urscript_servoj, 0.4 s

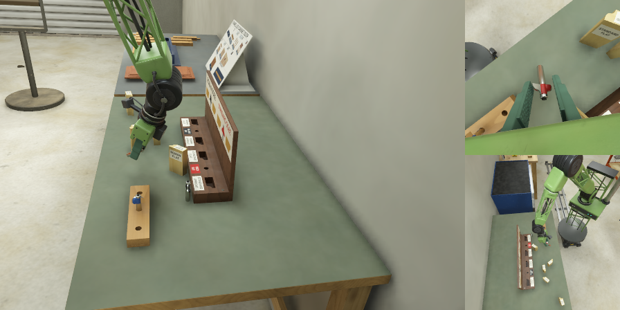R joints 9 41 116 42 38 22, 751 -12 78, -4 42 -91, 93 36 12, 36. Torso joints 688. Camera 136 -706 601, 74 45 -49, 55 -83 7
servoj([0.1613, 0.7110, 2.0233, 0.7263, 0.6627, 0.3771])
rq_move(167)
set_torso([0.688])

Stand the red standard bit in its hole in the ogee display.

servoj([0.1309, 0.6490, 2.0208, 0.5011, 0.5232, 0.3819])
rq_move(190)
